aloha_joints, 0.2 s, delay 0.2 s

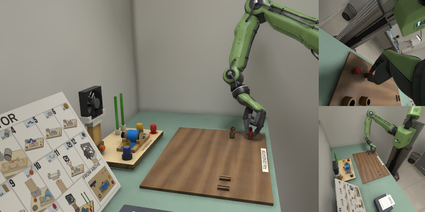R joints -48 137 120 39 5, 348 -206 37, 26 31 -91, -78 63 0, 0, tips 14 36 124, 16 59 125, 6 44 70, -10 40 61. Torso joints 635. Base. Camera 701 801 428, -2 -96 -27, -100 3 -3
[-0.839, 2.397, 2.088, 0.676, 0.089, 0.00, 0.014, 0.036, 0.124, 0.016, 0.059, 0.125, 0.006, 0.044, 0.070, -0.010, 0.040, 0.061, 0.635, 0.000, 0.000, 0.000]

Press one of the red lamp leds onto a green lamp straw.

[-0.839, 2.421, 2.078, 0.707, 0.066, 0.00, 0.017, 0.054, 0.118, 0.019, 0.043, 0.120, 0.006, 0.044, 0.065, -0.010, 0.041, 0.058, 0.635, 0.000, 0.000, 0.000]
